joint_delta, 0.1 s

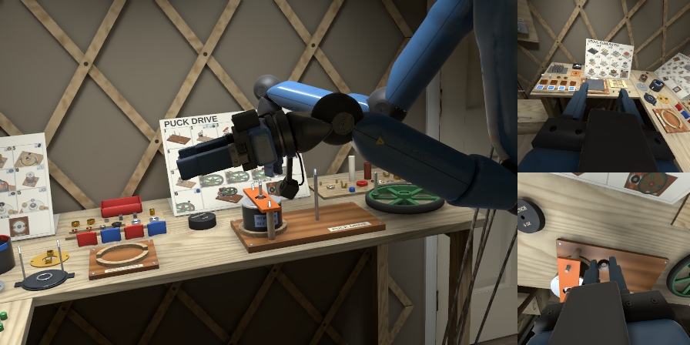R joints 9 28 77 -1 -105 24, 592 -297 137, 0 -1 -100, -55 -84 1, 21. L joints 25 -17 137 0 -42 0, 482 402 344, 89 41 -20, 42 -91 0, 56. Torso joints 796. Base. Camera 118 1093 531, 34 -91 -26, -94 -33 -7

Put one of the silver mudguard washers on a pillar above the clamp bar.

R456531458505513536479 L500500500501500499500 B500500500
